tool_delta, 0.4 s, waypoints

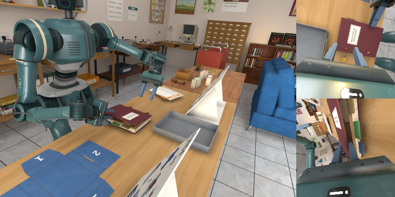R -150 434 778, 45 44 78, -22 90 -38, 21. L 18 353 842, -26 87 -43, -86 0 51, 51. Base. Camera 493, 3 40 92, 100 -8 0

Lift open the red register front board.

R500491505520500500499 L500500500 B500500500
